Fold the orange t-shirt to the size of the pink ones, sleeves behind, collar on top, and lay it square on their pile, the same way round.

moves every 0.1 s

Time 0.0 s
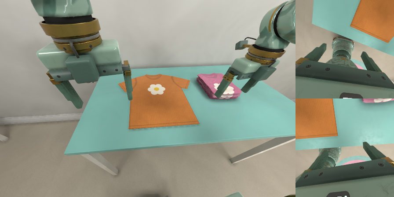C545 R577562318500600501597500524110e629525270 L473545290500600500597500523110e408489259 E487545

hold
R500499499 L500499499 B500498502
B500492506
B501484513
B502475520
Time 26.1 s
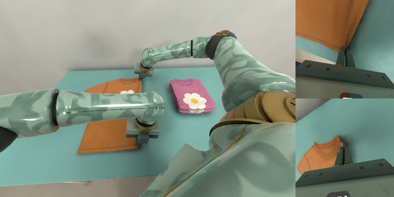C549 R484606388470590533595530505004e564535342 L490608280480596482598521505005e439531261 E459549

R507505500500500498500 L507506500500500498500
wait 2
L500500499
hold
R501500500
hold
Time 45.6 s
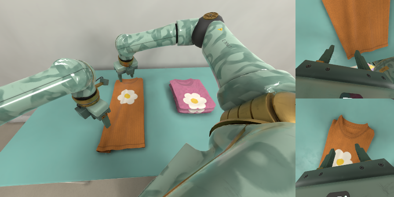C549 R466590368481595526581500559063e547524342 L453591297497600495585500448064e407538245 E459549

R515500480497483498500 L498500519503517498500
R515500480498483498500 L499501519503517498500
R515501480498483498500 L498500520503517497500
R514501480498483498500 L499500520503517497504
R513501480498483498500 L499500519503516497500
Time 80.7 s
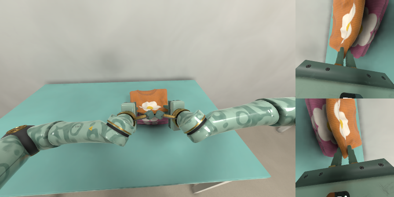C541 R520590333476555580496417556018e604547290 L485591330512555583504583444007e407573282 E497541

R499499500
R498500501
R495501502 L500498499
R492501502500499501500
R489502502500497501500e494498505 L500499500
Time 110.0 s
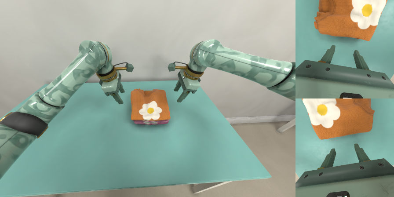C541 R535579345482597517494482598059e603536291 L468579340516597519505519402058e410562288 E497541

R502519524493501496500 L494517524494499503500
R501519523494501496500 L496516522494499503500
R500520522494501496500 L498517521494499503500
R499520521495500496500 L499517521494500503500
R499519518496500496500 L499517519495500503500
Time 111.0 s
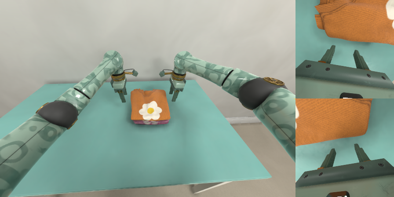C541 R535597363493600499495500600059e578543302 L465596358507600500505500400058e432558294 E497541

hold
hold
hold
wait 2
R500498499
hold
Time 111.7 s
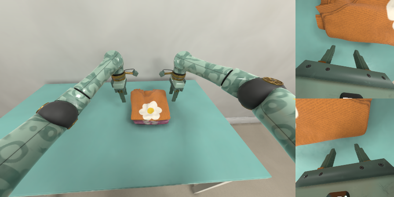C541 R535597364493600500495500600059e577544302 L465596359507600501506500400058e432558294 E497541

hold
hold
R498500500 L502499500
R497501499 L504500500
R496502499 L505500500
R496502499 L506501499
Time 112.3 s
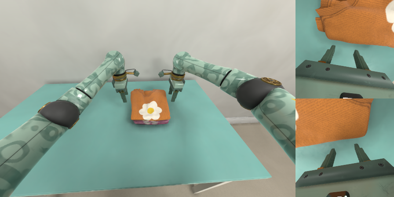C541 R534598364493600500495500600059e577544302 L467596359507600500506500400058e434558294 E497541

R495502499 L507501499
R495502499 L508502500
R495502499 L509502500
R495502499 L508502500
R494502499 L507502500
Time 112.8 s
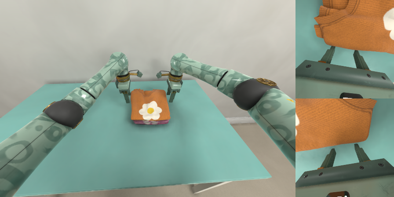C541 R531599363493600499495500600059e575545303 L471597359507600500506500400058e437558294 E497541

R494502499 L508502500
R495502499 L508503499
R495501499 L506503499
R495501499 L505502500
L505501500
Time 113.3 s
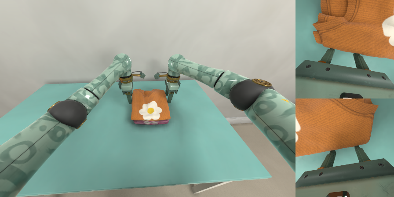C541 R528600363493600500495500600059e573545303 L474599359507600500506500400058e440558295 E497541

R498500499
L502500499500501500500
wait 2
L503500499
R496500499 L504501499
L505501499
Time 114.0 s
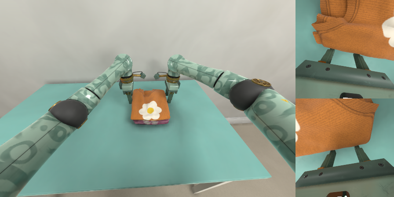C541 R528600363494600500496500600059e572545303 L475599360506600501506500400058e441558295 E497541

R495501499 L506502499
R494501499 L507502499
R493501499 L508502499
hold
L509501498
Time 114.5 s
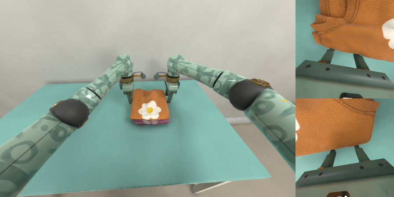C541 R528601364495600500496500600059e572545304 L475600360504600501508501400058e442557295 E497541

hold
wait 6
R498501499 L505501498
R502501499 L500501498
R506501500 L495500498
R510499500500499501503 L490499498499501498503
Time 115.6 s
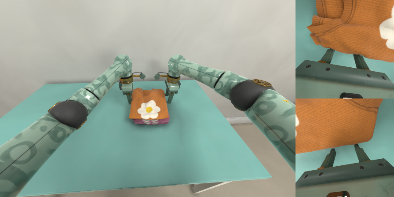C541 R529601363493600500495500600059e573546303 L474600359506600501506500400058e439558294 E497541

R513494499 L487496498500501499500
R513491499500500501505 L486494498500501499504
R512488499501500501500 L486491498501500499500
R510486499501499502503 L487489497501500499504
R508485498501500502500 L490486497501500499500
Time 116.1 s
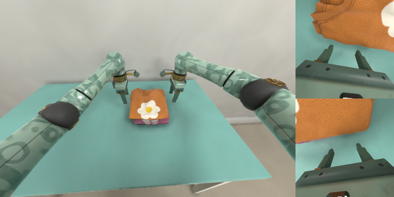C541 R535596363492600501494499600070e580544302 L467596358508600502505501400069e432560294 E497541

R506485498501500501504 L493485497501500499504
R505484498502500501500 L495485498502500499500
R503484497502500501503 L496485497502500499503
R503485496502500502500e510490497 L497485497502500498500
R503485496502500502503 L497484497502500498503
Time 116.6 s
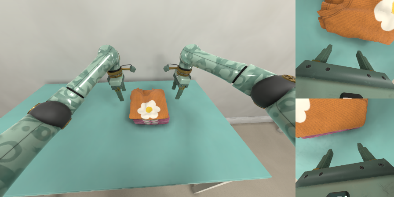C541 R538589362489599503495496600077e585540300 L464589357510599504506504400076e427558294 E497541

R503485496 L498485497502500499500
R502485496501500501500 L499485497502500499500
R501486497502500501500 L499486497
R501487497502500502504 L499487497501500499504
R501489497 L500489497502500499500
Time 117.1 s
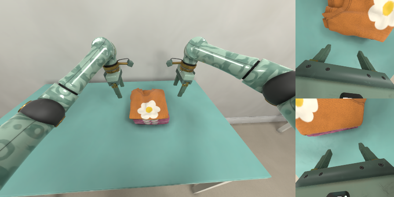C541 R539581361486599507495492600084e589537299 L463582356512599508506507400083e424555294 E497541

R500490497501500501500 L500490498
hold
L500497499500501499500
R500500499
L500499500500500500500
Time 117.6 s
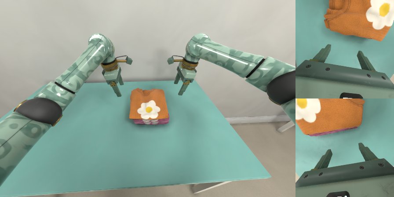C541 R539579360486599508495491599084e590535298 L463579356514599509505509400083e422555293 E497541

L500499499
hold
L500500499500500500503
L501503496e501506499
L501505493499500501505
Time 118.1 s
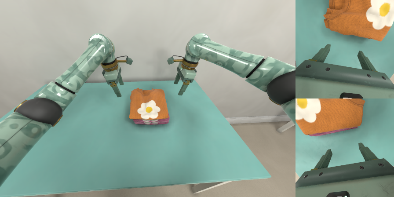C541 R539579360486599508495491599084e590535298 L463579355513599509505508401086e422555293 E497541

L501507490
L502509489498500501504
L503511487498500502500
L503512487498500502505
L504513486498500502500
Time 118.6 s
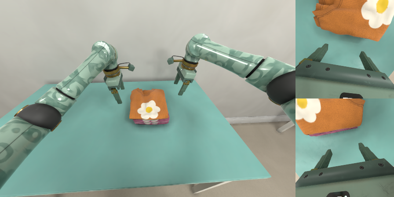C541 R539579360486599508495491599084e590536298 L464585350510599506505506400100e420559292 E497541

L504514486497500502504
L504514486497500502500
L505514486497500502503e493502498
L505515487498500502500
L506514489498500502500
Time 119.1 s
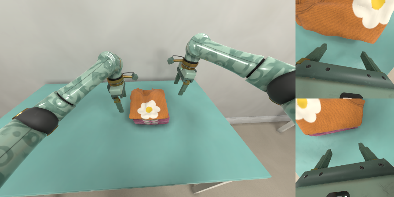C541 R539579360486599508495491599084e590535298 L467593342506600502505501400107e417562290 E497541

L507511492
L509508494
L510506497
L512504498
L510502499
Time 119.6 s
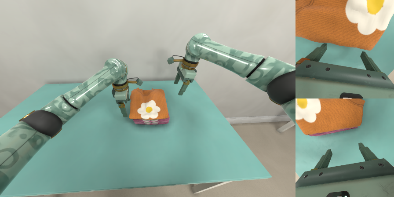C541 R539579360486599508495491599084e590535298 L472597340506600500505500400107e420564290 E497541

L507500500
L506499500
L506499500
L506499499
L505499499
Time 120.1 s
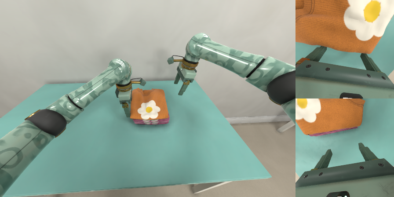C541 R539579360486599508495491599084e590535298 L475598340505600500505500400107e423564291 E497541

L504499500
L504499500
hold
L502500499
hold
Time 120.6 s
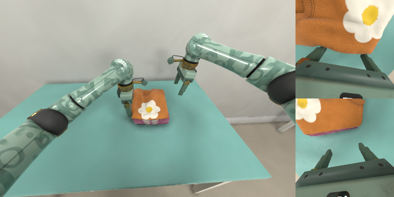C541 R539579360486599508495491599084e590535298 L477597340506600500505500400107e424564291 E497541

hold
L500499500
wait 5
R500497496 L498499499
R501496492501500500505 L496499499
R501495489502500501500 L494499499
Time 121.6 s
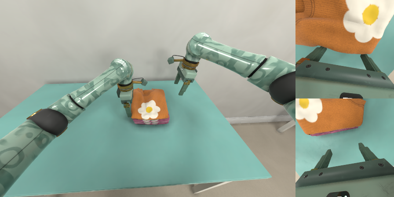C541 R539578358486599508495491599085e592535297 L476597340506600501505500400107e423564291 E497541

R501494488502500501507 L493500499
R501494487502500501500 L491500499
R501494485503500501503 L489499498
R501493484503499501500 L488495498
R501492483503499501503 L487491497501499499503
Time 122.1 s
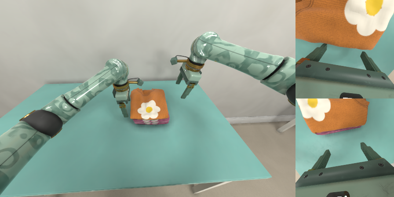C541 R540575351484598513495486599095e599534293 L471597340506600501505500400107e419563290 E497541

R501492482503500502500 L487487496502499499500
R501493481503500502503 L488485495502500498500
R502493481503500501500 L491482493504501498500
R502493481503500501503 L492479491505500497500e483497494
R501493481503499501500 L493476489506500496500
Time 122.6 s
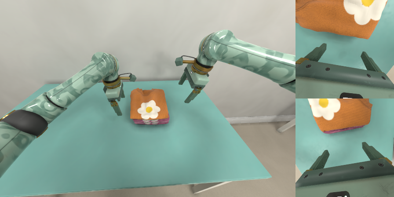C541 R541572342481596520495479598104e608533288 L466588337509599507506506400110e410561288 E497541

R501494482503499501500 L496476487507501496500
R501494482503500501500 L498476486508501497500
R501494483503500501503 L500477486507500497500
R501495484503500501500 L501478485507500497500
R501495485502499501500 L501480485507501498500
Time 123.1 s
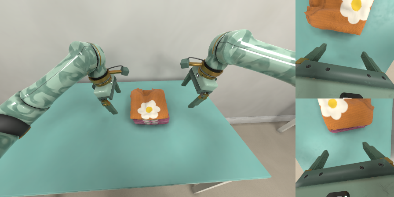C541 R541569333480595525495473596107e614533282 L465576330516597520506520402110e401557285 E497541

R501496485502499501500 L501481485506501498500
R501496486502500501500 L501482485506501498500
R501497488502500501500 L501485486505500498500
R501497491502500501500 L501488488504500499500e495498497
R500498495 L500493493503500499500e498500498
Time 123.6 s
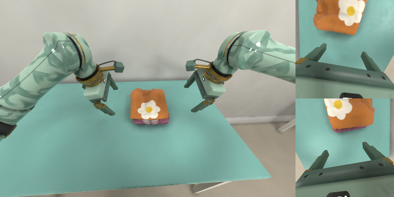C541 R542568327478593529495469595107e618533278 L465568322519593531506530405110e397554283 E497541

R500499498 Le499501499
hold
hold
hold
hold
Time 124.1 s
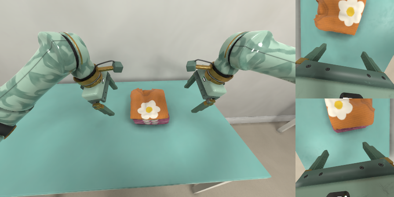C541 R542568326477593529495469595107e618533278 L465568322519593532506531405110e396554282 E497541

hold
hold
hold
hold
hold
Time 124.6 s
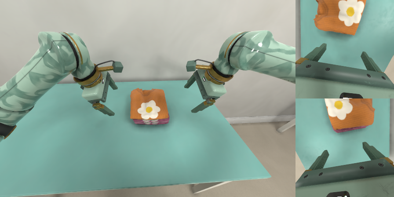C541 R542568326477593529495469595107e618533278 L465568322519593532506531405110e396554282 E497541

done
